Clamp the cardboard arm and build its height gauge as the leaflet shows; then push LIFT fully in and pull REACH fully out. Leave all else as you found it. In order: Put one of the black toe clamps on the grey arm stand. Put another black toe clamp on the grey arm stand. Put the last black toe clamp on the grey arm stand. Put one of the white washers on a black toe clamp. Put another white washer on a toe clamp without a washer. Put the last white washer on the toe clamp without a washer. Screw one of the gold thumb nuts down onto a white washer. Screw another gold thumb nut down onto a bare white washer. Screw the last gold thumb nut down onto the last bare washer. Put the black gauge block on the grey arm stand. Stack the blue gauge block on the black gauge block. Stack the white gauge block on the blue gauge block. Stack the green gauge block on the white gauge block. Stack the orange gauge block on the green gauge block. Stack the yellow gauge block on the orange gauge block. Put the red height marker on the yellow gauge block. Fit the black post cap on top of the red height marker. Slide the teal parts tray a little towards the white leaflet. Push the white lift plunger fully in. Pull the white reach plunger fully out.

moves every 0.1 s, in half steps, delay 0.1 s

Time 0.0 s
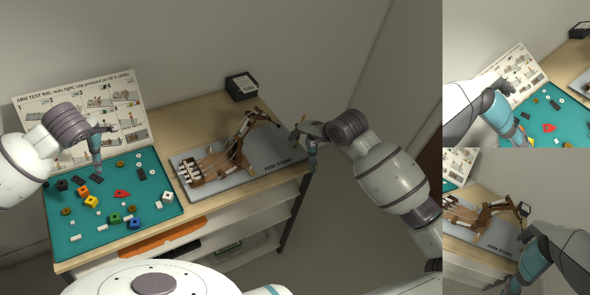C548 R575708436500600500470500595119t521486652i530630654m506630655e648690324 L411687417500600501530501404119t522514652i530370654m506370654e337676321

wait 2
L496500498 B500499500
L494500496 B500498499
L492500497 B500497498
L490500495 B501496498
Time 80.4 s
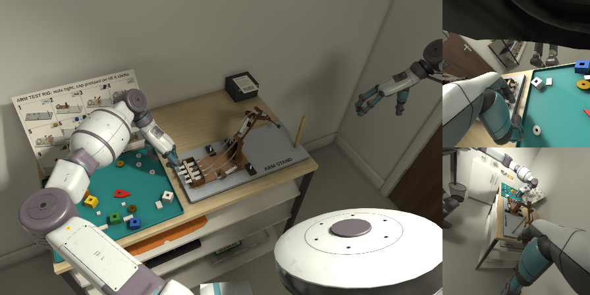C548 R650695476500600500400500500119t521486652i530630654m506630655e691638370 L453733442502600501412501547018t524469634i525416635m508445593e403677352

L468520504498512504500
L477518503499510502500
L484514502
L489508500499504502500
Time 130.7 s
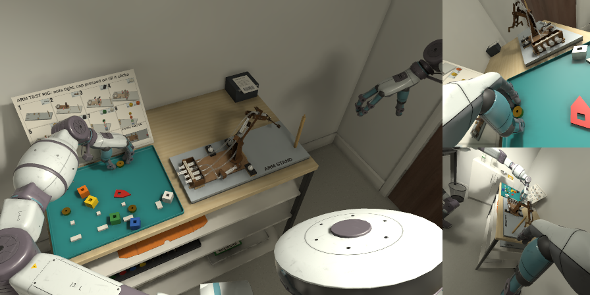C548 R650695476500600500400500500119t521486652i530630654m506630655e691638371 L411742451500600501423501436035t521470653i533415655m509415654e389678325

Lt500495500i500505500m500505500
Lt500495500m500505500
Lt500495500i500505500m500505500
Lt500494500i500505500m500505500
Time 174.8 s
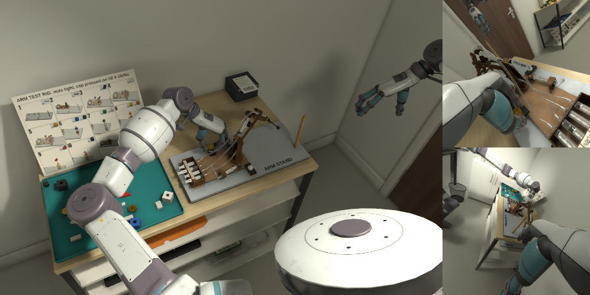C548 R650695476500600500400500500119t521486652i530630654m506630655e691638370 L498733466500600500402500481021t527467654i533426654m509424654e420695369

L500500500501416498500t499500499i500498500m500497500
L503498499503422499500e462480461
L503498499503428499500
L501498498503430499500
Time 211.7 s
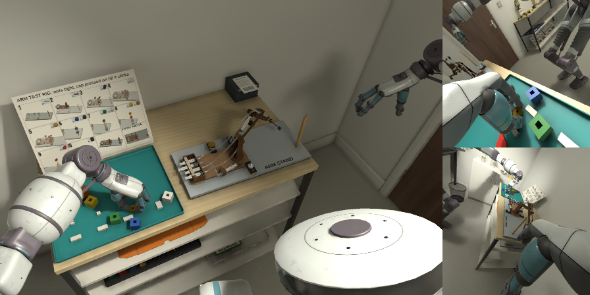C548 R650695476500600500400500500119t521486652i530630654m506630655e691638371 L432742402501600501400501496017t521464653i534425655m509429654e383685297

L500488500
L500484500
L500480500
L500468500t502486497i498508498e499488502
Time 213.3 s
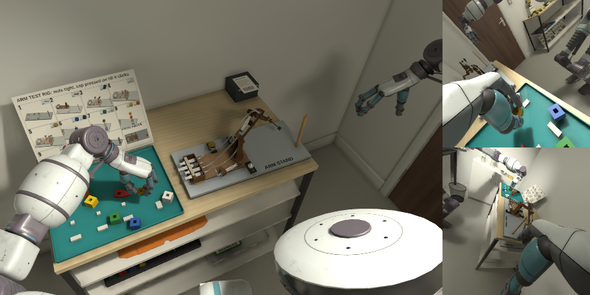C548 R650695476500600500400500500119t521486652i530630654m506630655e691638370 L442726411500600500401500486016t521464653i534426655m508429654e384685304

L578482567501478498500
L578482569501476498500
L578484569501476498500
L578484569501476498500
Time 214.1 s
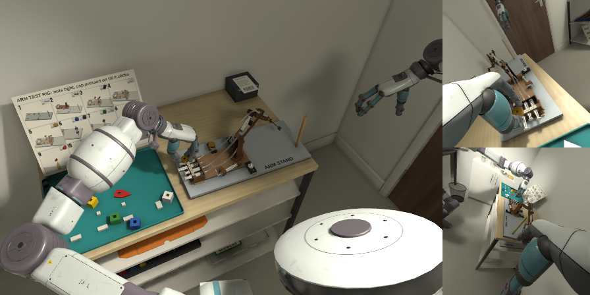C548 R650695476500600500400500500119t521486652i530630654m506630655e691638371 L477719441502600499412501452016t521464653i534425655m508429654e395689336

L577490571501476498500
L577494571502476501500
L578496569502476501500e549496570
L578498567503476499500e551496566
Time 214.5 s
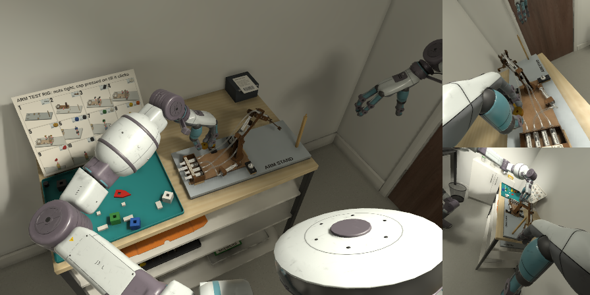C548 R650695476500600500400500500119t521486652i530630654m506630655e691638371 L494717456503600498422501438016t521464653i534425655m508429654e405690352

L573502565503478499500e549496559
L564506559503480499500e546498551
L555510551503484499500e541498543
L546514541503486499500e536504534
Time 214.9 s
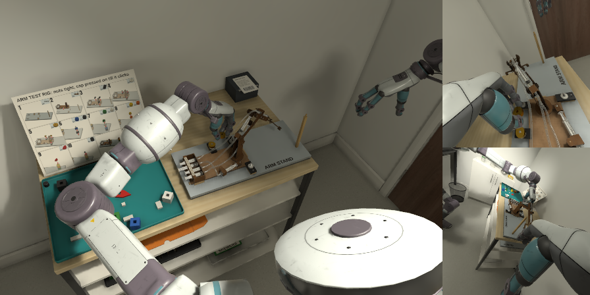C548 R650695476500600500400500500119t521486652i530630654m506630655e691638370 L509718470505600498432502426016t521464653i534425655m508429654e416689366

L538512533503488499500
L529514525502490501500
L519514521502492501500
L514512514502494501500
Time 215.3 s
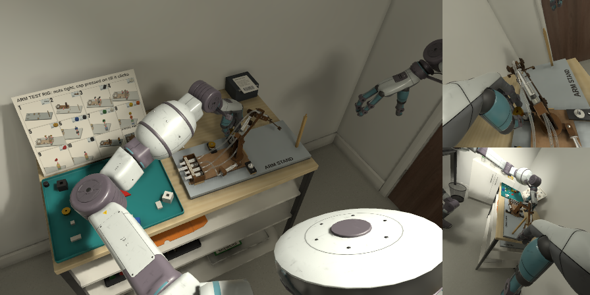C548 R650695476500600500400500500119t521486652i530630654m506630655e691638370 L517720477505600499439502421016t521464653i534425655m508429654e423690373

L510508508
L505504504
L503502503501498498500
hold
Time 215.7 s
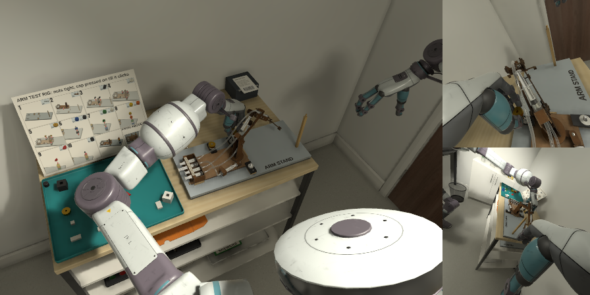C548 R650695476500600500400500500119t521486652i530630654m506630655e691638371 L519722478505600500440503420016t521464653i534425655m508429654e425690375

hold
hold
L500510500501500503500
L499520497503500503500
L499526497503500503500
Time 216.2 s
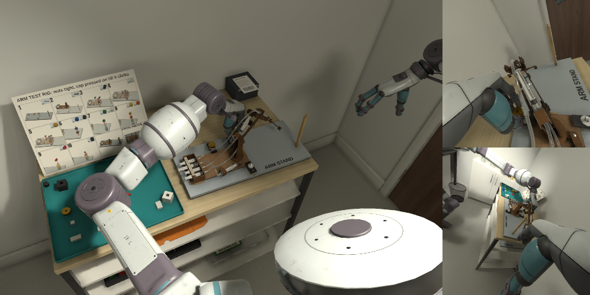C548 R650695476500600500400500500119t521486652i530630654m506630655e691638371 L519724479504600500441503419016t521464653i534425655m508429654e425691375

L498524499
L500518500
L500510500
L500506500
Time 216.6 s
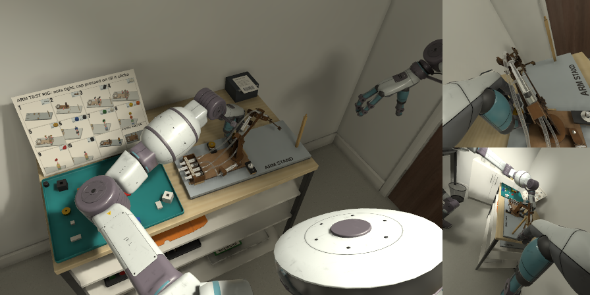C548 R650695476500600500400500500119t521486652i530630654m506630655e691638370 L519728479503600501441503419016t521464653i534425655m508429654e425693374

L500506500
hold
L500506500
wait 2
L498498499
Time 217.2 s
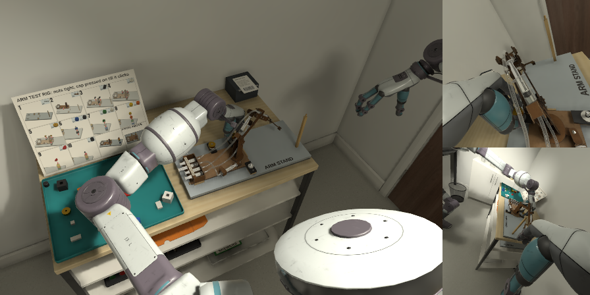C548 R650695475500600500400500500119t521486652i530630654m506630655e691638371 L519728479503600502441503419016t521464653i534426655m508429654e425694374

L500488500e497486501
L500480500
L500476500
L500478500
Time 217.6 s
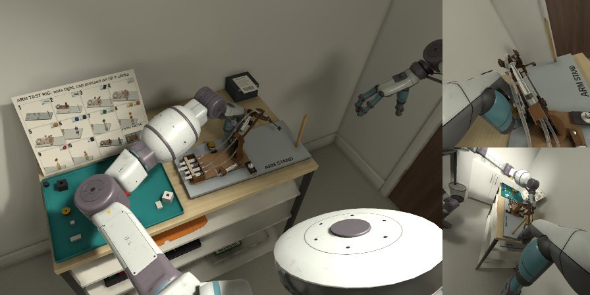C548 R650695476500600500400500500119t521486652i530630654m506630655e691638371 L519726479503600502441503419016t521464653i534426655m508429654e425692374

L500480500
L500488500
hold
hold
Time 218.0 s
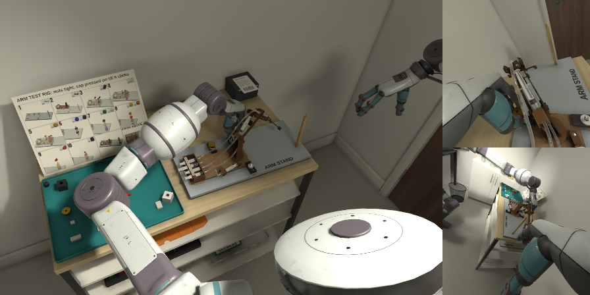C548 R650695476500600500400500500119t521486652i530630654m506630655e691638370 L519722478503600502441503419016t521464653i534426655m508429654e425690374

L500510500
L500520500i498512496m500506498
L500526500
L500522500
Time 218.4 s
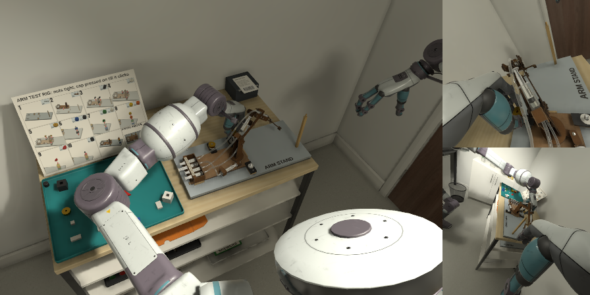C548 R650695476500600500400500500119t521486652i530630654m506630655e691638370 L519724478503600501441503419016t521464653i534426655m508429654e425691374

L500516500
hold
L500504500
L500504500
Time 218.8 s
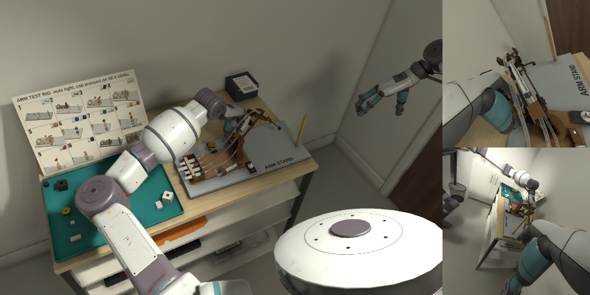C548 R650695476500600500400500500119t521486652i530630654m506630655e691638370 L519728479503600501441503419016t521464653i534426655m509429655e425693374

L500506500
L498506499
hold
L500506500
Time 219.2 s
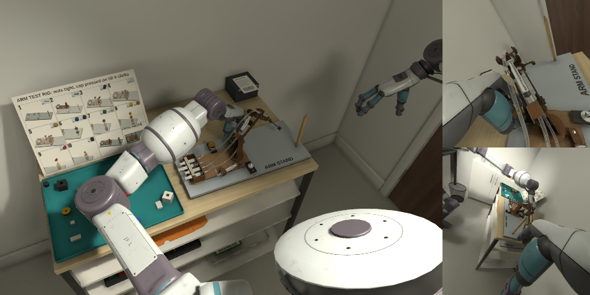C548 R650695475500600500400500500119t521486652i530630654m506630655e691638370 L519728478503600502441503419016t521464653i534426655m509429655e425693374

hold
hold
L498500499
L500494500
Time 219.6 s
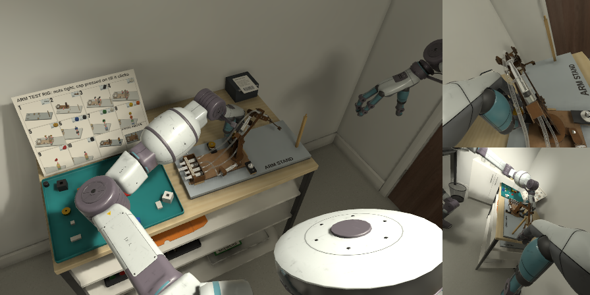C548 R650695475500600500400500500119t521486652i530630654m506630655e691638371 L519728478503600502441503419016t521464653i534426655m509429655e425693374

L500494500
hold
hold
hold
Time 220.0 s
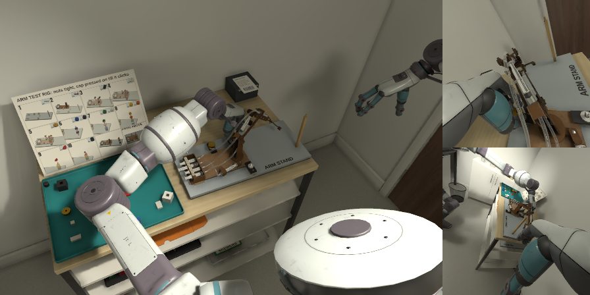C548 R650695476500600500400500500119t521486652i530630654m506630655e691638371 L519727478503600501441503419016t521464653i534426655m509429655e425693374

L500500500502500501500
L501500498504500502500
hold
L499502497501500503500
L501504498
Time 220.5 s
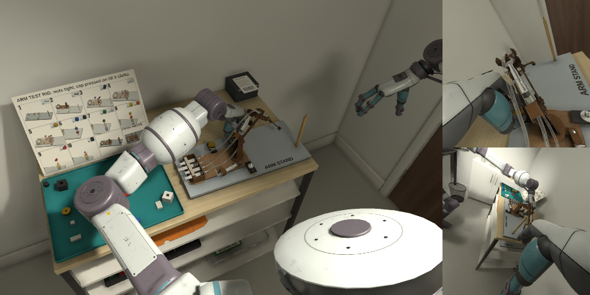C548 R650695476500600500400500500119t521486652i530630654m506630655e691638371 L519727478503600503441504419016t521464653i534426655m509429655e424693374

L501506498502500501500
L500506500
L500506500
hold
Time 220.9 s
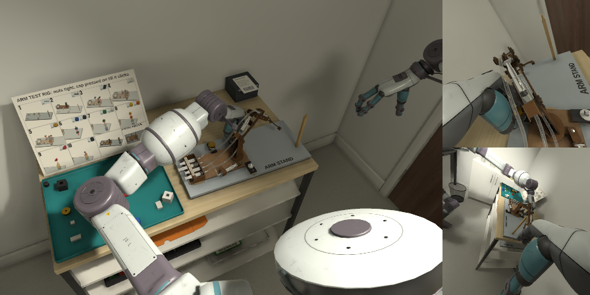C548 R650695476500600500400500500119t521486652i530630654m506630655e691638371 L519728478502600504441504419016t521464653i534426655m509429655e424693373

hold
L499500502
L500494500
L500494500
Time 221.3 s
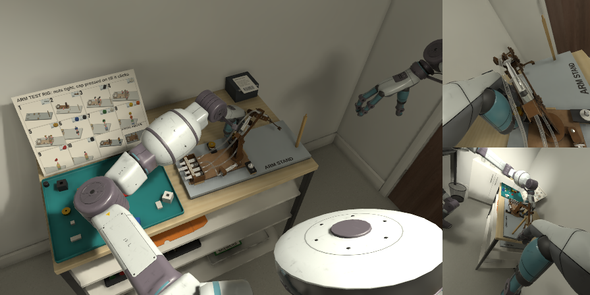C548 R650695475500600500400500500119t521486652i530630654m506630655e691638371 L519728478502600504441504419016t521464653i534426655m509429655e424693373

hold
hold
hold
L498500504
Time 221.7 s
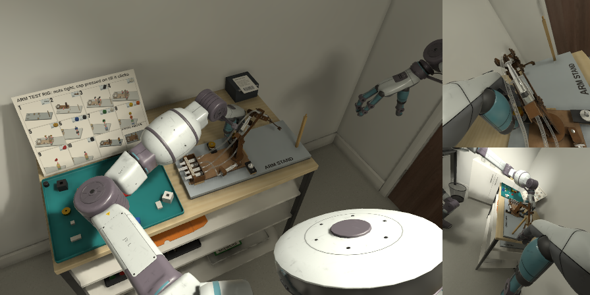C548 R650695476500600500400500500119t521486652i530630654m506630655e691638370 L519727478502600504441504420016t521464653i534426655m509429655e424693373

L496502505
L498504504501500498500
L500506500e495498496
L500506500
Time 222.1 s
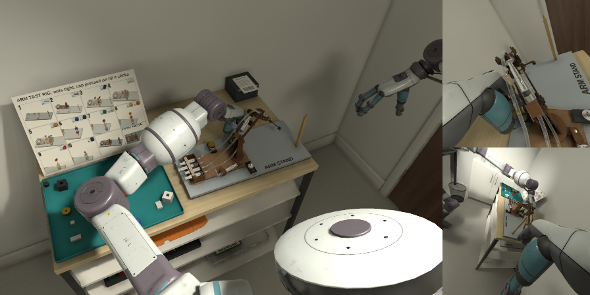C548 R650695476500600500400500500119t521486652i530630654m506630655e691638370 L518728479502600504441505420016t521464653i534426655m509429655e424694373

L500506500
hold
L500506500
hold
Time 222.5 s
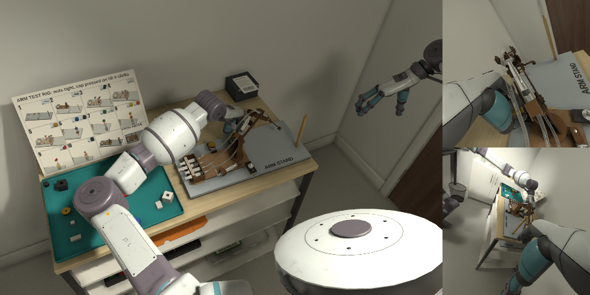C548 R650695475500600500400500500119t521486652i530630654m506630655e691638370 L518728479502600505441505420016t521464653i534426655m509429655e424693373

hold
L500500500
L500494500t504484496i497513496m500506497
L500494500
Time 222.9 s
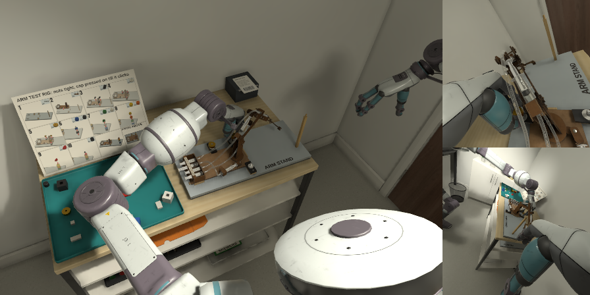C548 R650695475500600500400500500119t521486652i530630654m506630655e691638370 L518728479502600504441505420016t521464653i534426655m509429655e424693373

hold
hold
L503500499t502488497i498509496m500503498
L503502497502500501500
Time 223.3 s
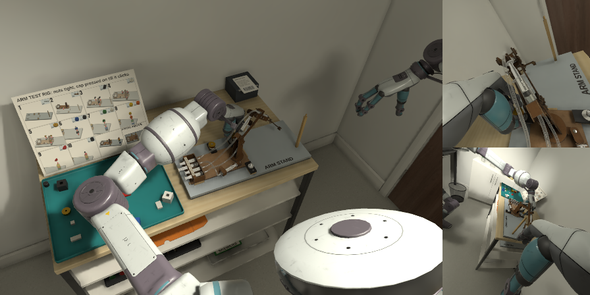C548 R650695476500600500400500500119t521486652i530630654m506630655e691638370 L518727479502600504441505420016t522464653i534426655m509429654e424693373

L503504497t501488497m500503499
L501506498
L500506500
L499506502
